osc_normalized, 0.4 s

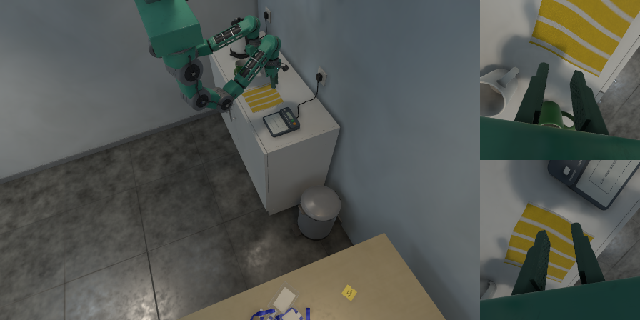R 467 -116 963, 1 -16 -99, -72 -68 10, 29. L 467 104 955, 3 -24 -97, -98 -22 2, 30. Base. Camera -96 -1259 2047, 15 57 -81, 92 -37 -9

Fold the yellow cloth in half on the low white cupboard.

[0.056, 0.124, -0.222, 0.153, -0.022, -0.682, 0.43, 0.056, -0.060, -0.195, 0.221, 0.014, -0.189, 0.42, 0.000, 0.000, 0.000]
